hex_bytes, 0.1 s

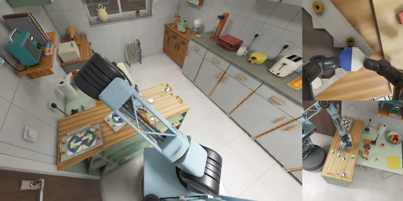R -149 861 564, 0 100 1, 100 0 6, 43, tips 0 -36 158, 30 105 171, 0 30 160, -30 106 171. Base. Camera 908, 0 79 62, 100 0 0

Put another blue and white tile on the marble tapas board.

7E67A4821800800800D11800800800800800800800800800800800800800800800
